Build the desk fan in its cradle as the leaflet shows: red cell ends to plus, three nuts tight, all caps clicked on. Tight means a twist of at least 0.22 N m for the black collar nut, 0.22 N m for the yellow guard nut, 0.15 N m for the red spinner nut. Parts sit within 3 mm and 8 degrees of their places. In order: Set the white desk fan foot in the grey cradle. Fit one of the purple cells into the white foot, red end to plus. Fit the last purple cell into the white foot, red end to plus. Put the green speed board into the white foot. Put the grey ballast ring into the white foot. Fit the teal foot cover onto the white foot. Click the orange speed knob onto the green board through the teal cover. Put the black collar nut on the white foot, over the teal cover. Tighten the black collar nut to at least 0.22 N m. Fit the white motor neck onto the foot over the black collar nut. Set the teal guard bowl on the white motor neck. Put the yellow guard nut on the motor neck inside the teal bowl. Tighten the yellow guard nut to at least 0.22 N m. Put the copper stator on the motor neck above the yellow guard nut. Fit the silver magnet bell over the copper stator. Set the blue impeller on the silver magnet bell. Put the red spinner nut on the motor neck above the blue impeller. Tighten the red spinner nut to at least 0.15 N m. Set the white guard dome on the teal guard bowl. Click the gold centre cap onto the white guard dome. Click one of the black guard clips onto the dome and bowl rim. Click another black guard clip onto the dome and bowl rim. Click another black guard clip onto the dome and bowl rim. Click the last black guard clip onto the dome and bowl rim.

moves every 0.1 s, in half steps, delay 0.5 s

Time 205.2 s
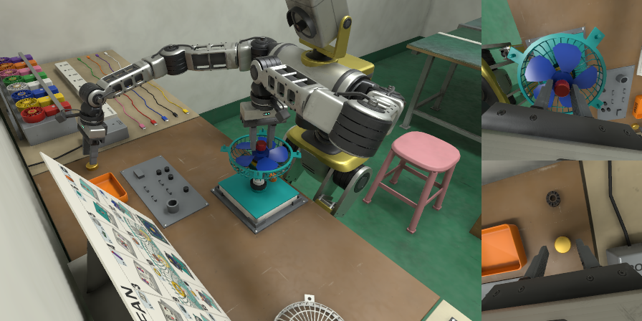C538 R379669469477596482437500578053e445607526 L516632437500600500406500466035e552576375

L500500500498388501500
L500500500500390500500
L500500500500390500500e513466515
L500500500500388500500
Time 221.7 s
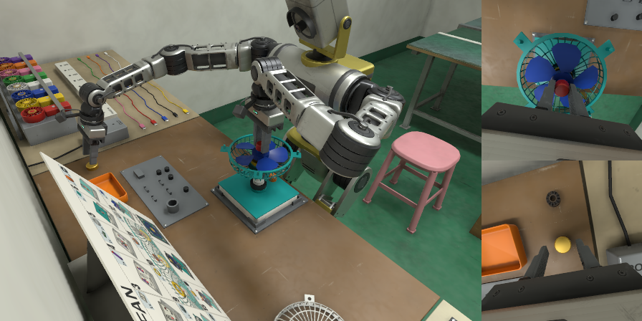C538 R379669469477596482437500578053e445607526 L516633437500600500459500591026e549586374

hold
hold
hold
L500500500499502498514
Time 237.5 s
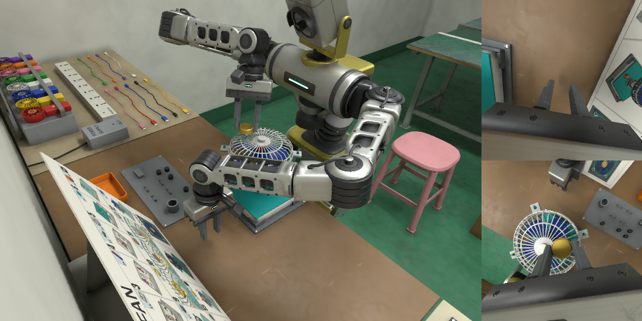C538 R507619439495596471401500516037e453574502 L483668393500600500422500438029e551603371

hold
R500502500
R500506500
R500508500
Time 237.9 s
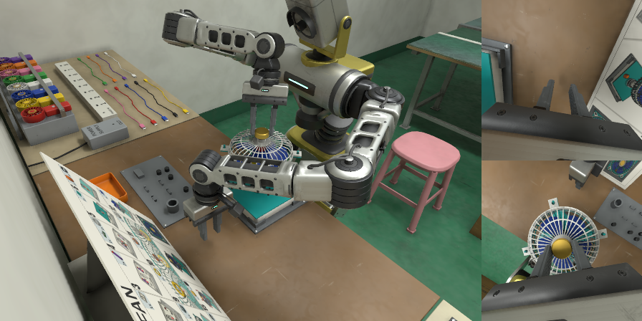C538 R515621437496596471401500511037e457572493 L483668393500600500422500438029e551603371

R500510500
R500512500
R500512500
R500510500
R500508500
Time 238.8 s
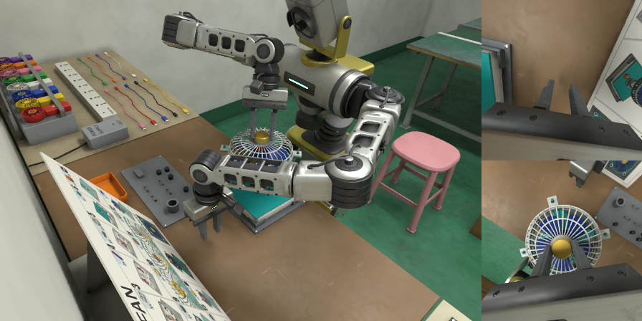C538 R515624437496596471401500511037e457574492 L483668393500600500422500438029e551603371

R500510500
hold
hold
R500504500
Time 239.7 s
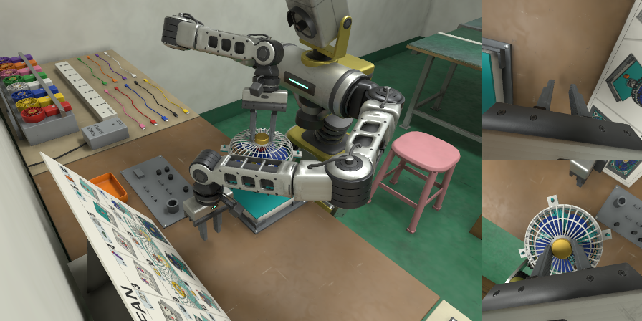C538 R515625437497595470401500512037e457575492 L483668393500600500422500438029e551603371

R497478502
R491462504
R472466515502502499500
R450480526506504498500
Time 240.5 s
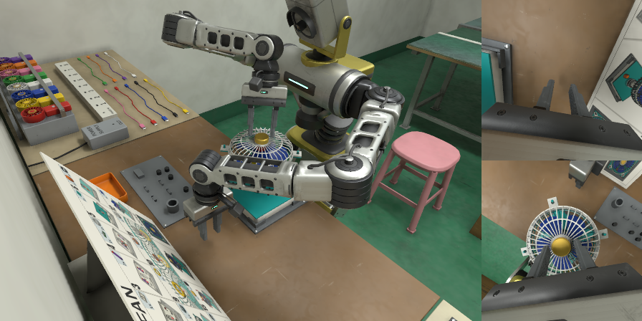C538 R515621437497596471401500512046e457573494 L483668393500600500422500438029e551603371

R400550553509508499500e480544597
R400556553510508500500 L500500503
R400560553510508500500 L493500517
R399564554510508497500 L482500537
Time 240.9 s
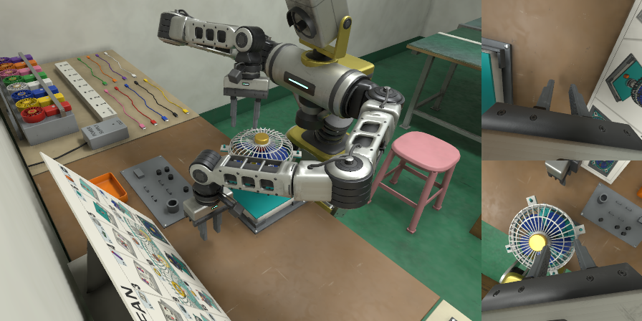C538 R501620444496597475401500515046e451576506 L483668393500600500422500438029e551603371

R399564554510508497500 L469498564
R399564554509508499500 L460496585
R398564553509510499500 L456496600
R398564553509510499500 L452496605
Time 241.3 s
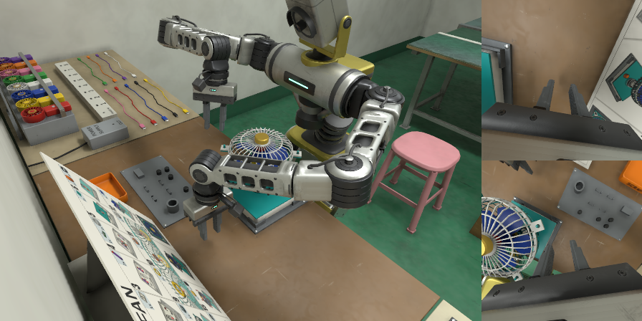C538 R483629453497598481402501520032e446586527 L483668393500600500422500438029e551603371

R400564553509508499500e513516532 L452496605
R400564553509508499500 L452494602
R405558550509508499500 L455496596
R416554544509506499500 L460498585498500501500
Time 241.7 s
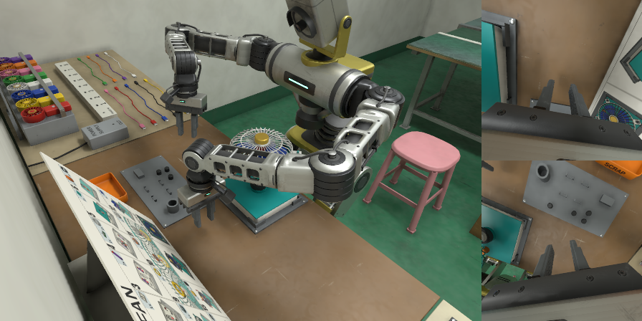C538 R459644466498599489404501527032e447596543 L477668405500600500422500438029e543603377

R440546530504504499500 L472506561
R467536516503504500500 L484512536
R486518505 L493510515
R496506501
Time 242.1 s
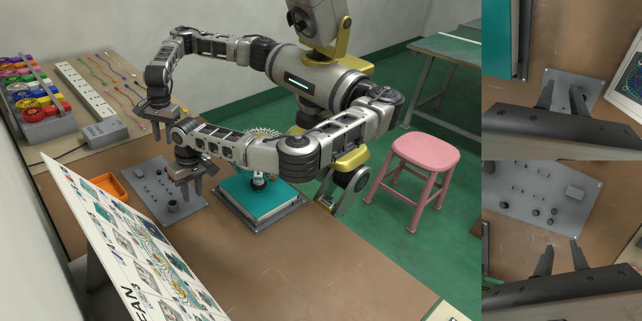C538 R437658478499600496406501533032e450600551 L467667427501600500422501438029e529604391

hold
hold
L500508500500500500495
L501518502
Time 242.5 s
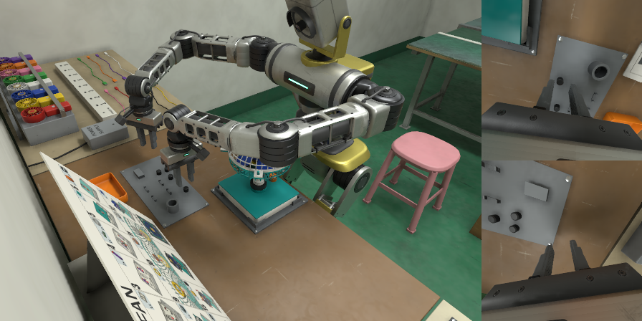C538 R424668485500600500407500536032e450603551 L461668441501600499422500438029e521605403

L501526502
L502528499
L502528499
L500526500
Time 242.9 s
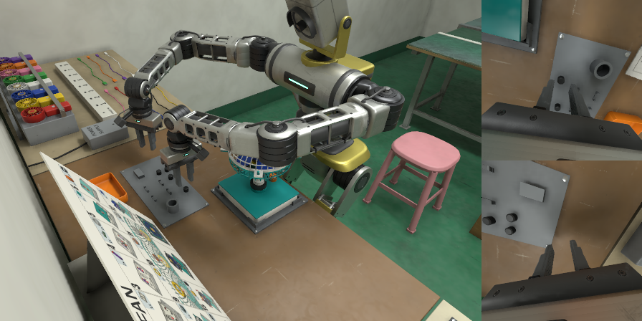C538 R423669485500600500407500537032e450603551 L461669441500600499422500438029e521605403

L500516500501500502500
L500506500
hold
L500500500500500500475
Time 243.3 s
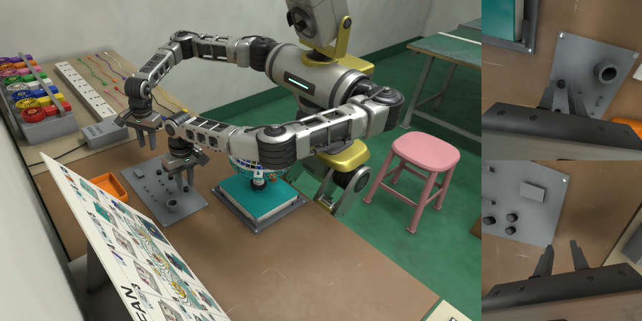C538 R423669485500600500407500537032e450603551 L461674441500600499422500438024e521607404

hold
hold
hold
hold
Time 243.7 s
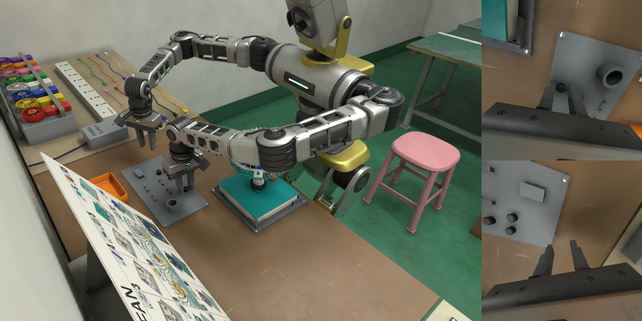C538 R423668485500600500407500537032e450603551 L461677441500600500422500438024e521609404

hold
L502476499
R503500498 L507450495500504500500
R516498481 L520422486500510500500
R533496457 L534404479502516499500
R555494429 L549394468502520499500
R571494410e480494433 L558394464499526498500
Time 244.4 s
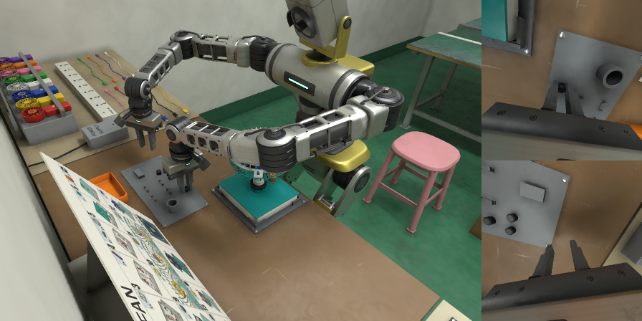C538 R423669485500600500407500537032e450603551 L461677441500600500422500438015e521609404

R577494401 L566398458499530498500e550442443
R572494408 L574400455500532497500e559446441
R555502432 L580406451500534497500e564450445
R534510459499500498500 L583412448500538497500e569458449
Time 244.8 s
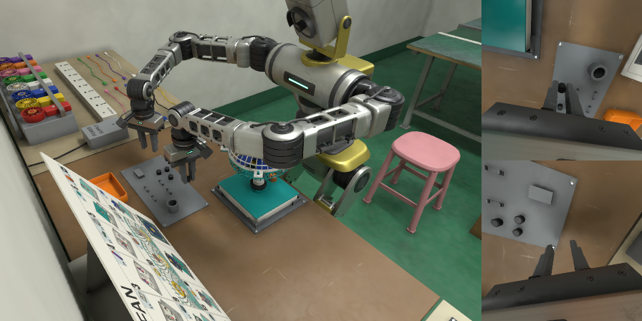C538 R427668481500600500407500537032e449604548 L465662439499600500418499443015e524601397

R516510481 L587426446500540497500e578472447
L591444441499542498500e582490447
L595476437499542498500e590508447
L593504441500542497500e593520451
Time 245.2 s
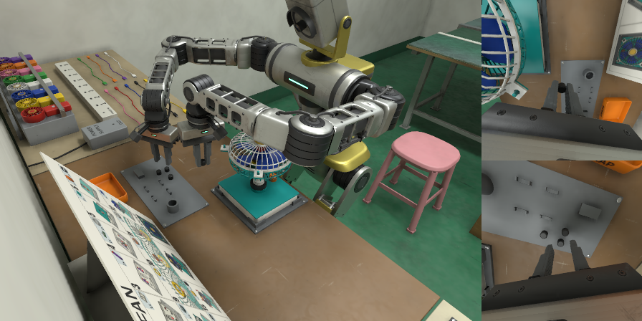C538 R442667461500600501407500537032e445603532 L478640430499600500408499461015e535589385

L566528458500530497500
L535538477500516497500
L514528492
hold
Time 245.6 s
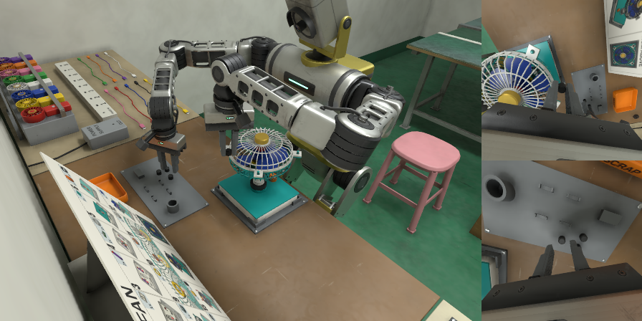C538 R447668456500600500407500537032e445604527 L497624419499600500401499488015e551583373

L500502500500502500500
hold
L500500500500500500500
hold
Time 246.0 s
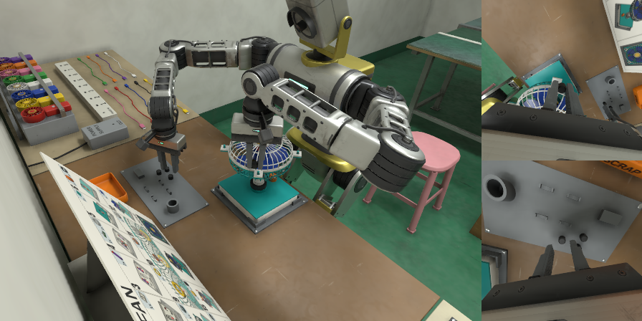C538 R447668456500600500407500537032e445604527 L511628410500600500401500510015e566588366

L502502503
L503504505
L503504508
L503504508
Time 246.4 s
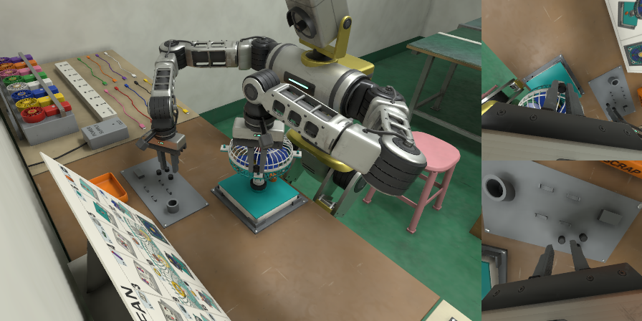C538 R447668456500600500407500537032e445604527 L511629410500600500401500511015e566589366

L506506508
L505506507
L502506503
L501508502
L501510502
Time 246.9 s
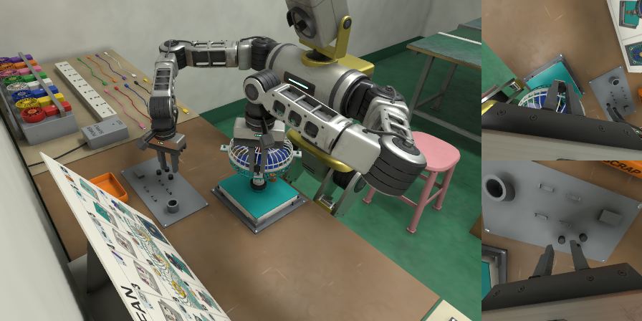C538 R447668456500600500407500537032e445604527 L512630411500600500401500511015e566589366

L500510500
L500508500
L500506500
L500506500
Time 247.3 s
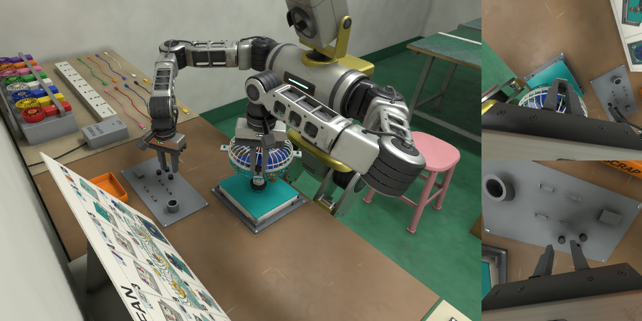C538 R447668456500600500407500537032e445604527 L513631412500600500401500511015e566589366

L499506498
L500506500
L500506500
hold
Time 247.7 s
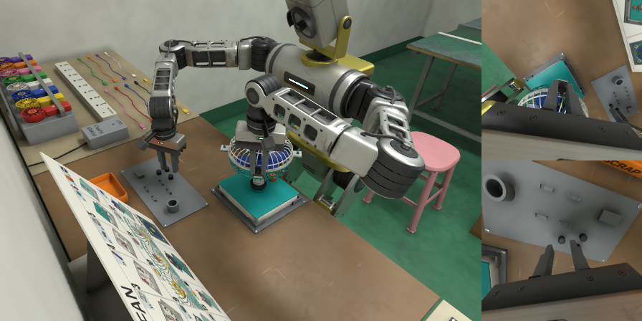C538 R447668456500600500407500537032e445604527 L513633412500600500401500511015e566590365

L500500500
hold
hold
hold
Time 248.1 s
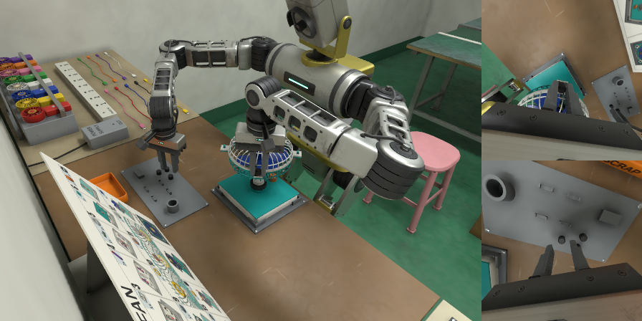C538 R447668456500600500407500537032e445604527 L513634412500600500401500511015e566591365

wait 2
L500500500500500500515
R500502500500500500493 L500498500500500500509
R500508500 L500480500
R500518500 L500462497
R500526500 L505462487
R500530500 L512478475
R499528498 L513492466
R500526500 L512502465
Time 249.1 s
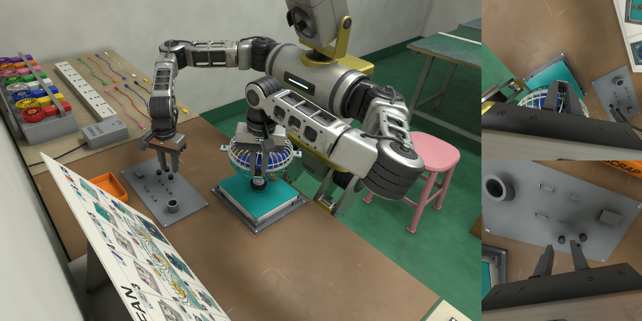C538 R447668456500600500407500537025e445604527 L513634412500600500401500511015e566591365

R500516500 L514508461
R500506500500500500475 L517512451
L525516431
L533520411
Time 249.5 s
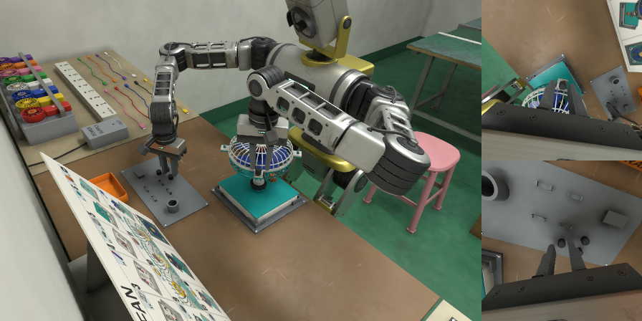C538 R447673456500600500407500537025e445606527 L514627409500600500401500511024e569588365

L536522399
L534524403
L527524427
L516522457
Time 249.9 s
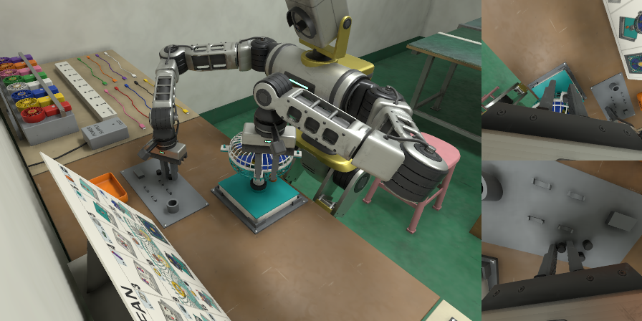C538 R447677456501600500407500537020e445608526 L516628402500600500401500511024e576591363

L506514481
hold
hold
hold
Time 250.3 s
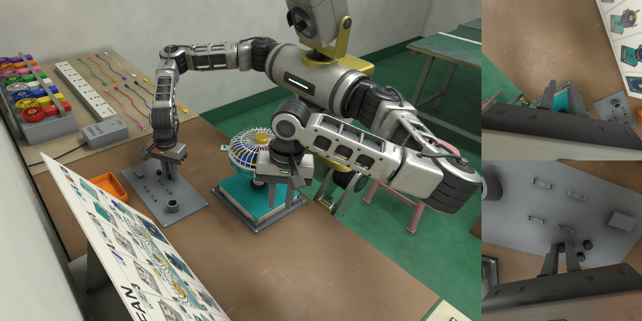C538 R447677456501600500407500537014e445608526 L524633381500600500401500511024e592595362

L500500500
L500500503
L494494516e494492499
L487486536e482488498
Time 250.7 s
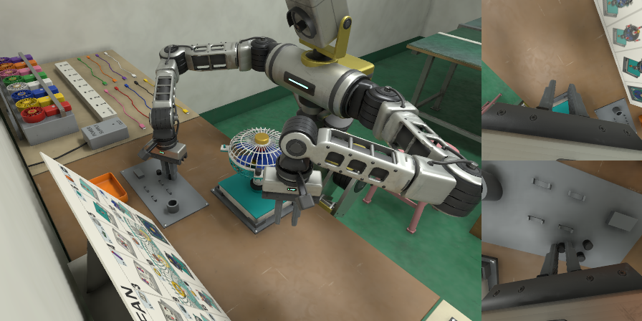C538 R447677456501600500407500537014e445608526 L526636375500600500401500511024e595597362

L476478563e462484498
L470470585e441478500
L466464597
L464464599
L467468595
L470472585501502502500
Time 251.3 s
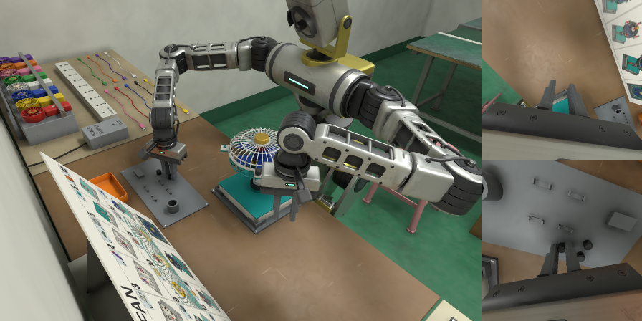C538 R447677456500600500407500537014e445607526 L525635379500600500401500511024e593596362

L478486562
L486500539
hold
L498502504
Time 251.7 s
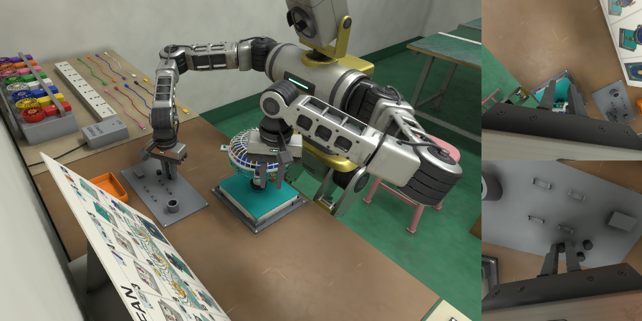C538 R447677456501600500407500537014e445608526 L518628398500600499401500511024e578590363

hold
hold
L500518500
L500536500
